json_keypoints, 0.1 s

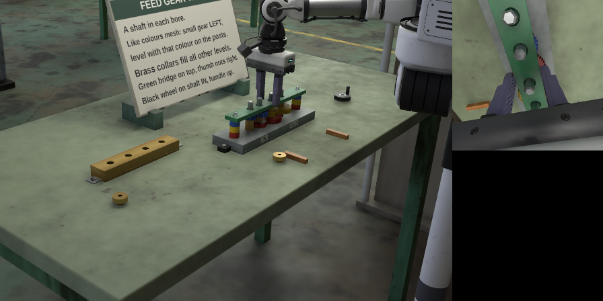R 682 -140 909, 0 0 -100, 100 0 0, 36. Base. Camera -138 1041 1411, 57 -71 -41, -77 -64 4
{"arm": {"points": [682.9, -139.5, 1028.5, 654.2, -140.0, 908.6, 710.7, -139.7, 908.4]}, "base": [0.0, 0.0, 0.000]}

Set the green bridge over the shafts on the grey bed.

{"arm": {"points": [682.8, -140.5, 1029.2, 648.6, -139.9, 909.4, 716.0, -139.7, 909.1]}}
